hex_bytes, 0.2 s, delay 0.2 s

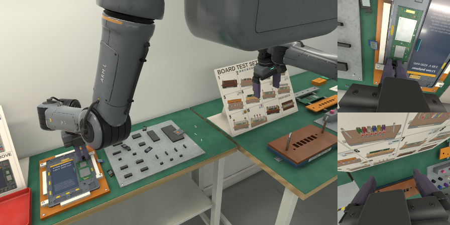R 393 413 881, 18 98 10, 89 -20 42, 94. L -366 562 680, 0 100 0, -89 0 -46, 11. Base. Camera 587, -3 49 87, 100 6 0

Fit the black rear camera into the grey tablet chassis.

8008008008008008000008048038057F58017FBD38800800800
